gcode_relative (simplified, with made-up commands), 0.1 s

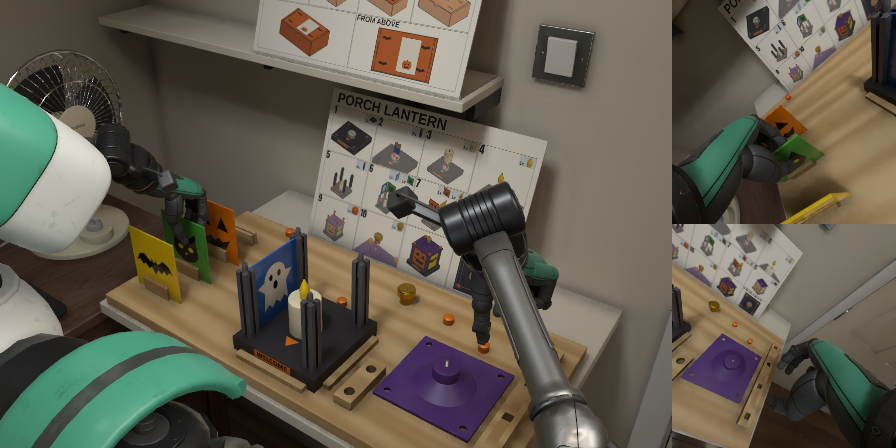R 493 -292 1045, 0 0 -100, 100 -6 0, 40, tips 15 19 124, 24 74 126, 7 74 125, -10 40 66, -21 40 59. L 524 283 938, 0 0 -100, -100 6 0, 6, tips 15 -37 125, 21 -59 125, 4 -58 125, -13 -58 122, -28 -58 109. Base. Camera -119 -508 1556, 69 51 -52, 59 -81 0

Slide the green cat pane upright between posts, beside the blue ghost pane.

T1 G91 G1 X0.0 Y0.0 Z0.0 A0.0 B0.0 C0.0 S40.1
T2 G91 G1 X0.0 Y0.0 Z0.0 A0.0 B0.0 C0.0 S0.0
T2 M100 (thumb) 0.0 -1.7 0.0
T2 M100 (index) 0.0 1.3 0.0
T2 M100 (middle) 0.0 1.6 0.0
T2 M100 (ring) 0.0 1.7 0.0
